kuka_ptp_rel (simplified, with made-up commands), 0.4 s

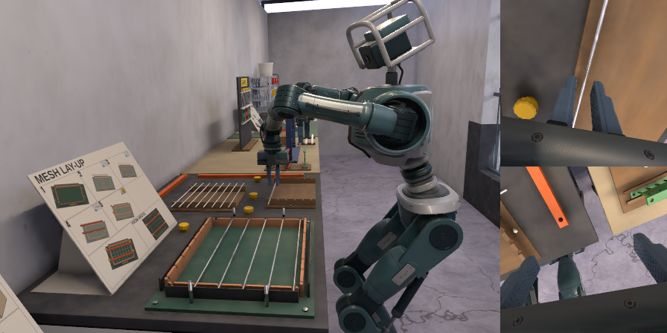R joints 111 82 -95 126 -78 102 -124, 329 -339 160, -1 -1 -100, -19 -98 1, 110. L joints 105 3 -115 86 108 -67 -13, 436 -42 41, 0 0 -100, -100 0 0, 18. Torso joints 317. Base. Camera 272 1407 436, 17 -96 -22, -99 -16 -5

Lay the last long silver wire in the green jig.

R: PTP_REL {A1 -0.04, A2 -0.01, A3 -0.03, A4 -0.01, A5 -0.04, A6 -0.05, A7 -0.01}
L: PTP_REL {A1 -1.18, A2 -0.78, A3 -1.85, A4 -0.47, A5 -0.64, A6 2.08, A7 0.16}
